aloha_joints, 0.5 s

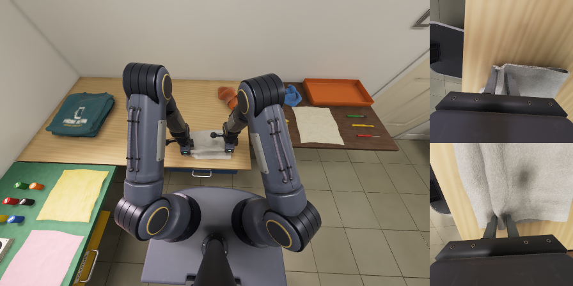R joints -33 65 -22 102 3 21 109, 434 -53 778, 2 0 -100, 100 1 2, 20. L joints -19 57 -26 114 3 13 -79, 407 180 779, 2 0 -100, 98 18 2, 20. Torso joints 548. Base. Head 3 60. Camera 39 4 1544, 49 3 -87, 5 -100 0
[-0.332, 0.987, -0.446, 1.983, 0.059, 0.229, -1.375, 0.18, -0.583, 1.134, -0.386, 1.788, 0.058, 0.366, 1.896, 0.18, 0.548, 0.000, 0.000, 0.000, 0.051, 1.052]

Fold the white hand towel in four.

[-0.325, 0.992, -0.443, 1.971, 0.057, 0.228, -1.377, 0.13, -0.576, 1.140, -0.388, 1.767, 0.056, 0.384, 1.892, 0.13, 0.547, 0.000, 0.000, 0.000, 0.054, 1.052]
